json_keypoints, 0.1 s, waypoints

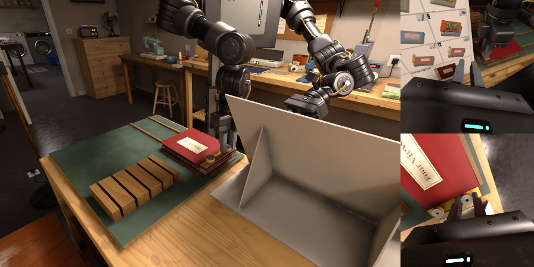R 619 -201 55, -1 0 -100, -37 93 0, 24. L 665 -68 135, 20 -86 -48, -98 -14 -15, 15. Base. Camera 1156 -391 413, -86 17 -48, 19 98 0
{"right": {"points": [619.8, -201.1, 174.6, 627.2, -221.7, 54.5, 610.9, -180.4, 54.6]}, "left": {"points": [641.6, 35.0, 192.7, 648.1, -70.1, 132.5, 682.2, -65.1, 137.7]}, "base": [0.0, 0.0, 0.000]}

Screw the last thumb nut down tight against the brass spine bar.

{"right": {"points": [619.4, -200.9, 174.5, 619.4, -218.3, 54.4, 617.9, -183.0, 54.5]}, "left": {"points": [641.8, 35.5, 192.4, 648.3, -69.6, 132.2, 682.4, -64.6, 137.4]}, "base": [0.0, 0.0, 0.001]}
